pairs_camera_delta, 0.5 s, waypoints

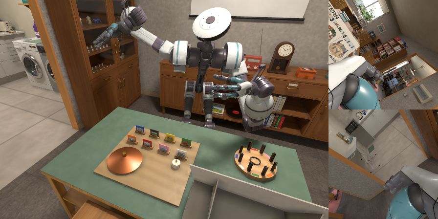R -348 -389 959, -48 73 -48, -70 2 72, 119, tips 21 -14 152, 30 130 154, 6 130 155. L 230 -119 769, -95 -25 19, 30 -53 79, 119, tips 21 14 152, 30 -130 154, 6 -130 154. Base. Camera 648, 0 -85 -53

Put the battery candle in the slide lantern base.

R: position x=+0 y=+1 z=-1 rotation rx=+0.1 ry=+0.0 rz=+0.0 | L: position x=+1 y=+1 z=+0 | base forward=-20 left=-40 turn_left=-2.2
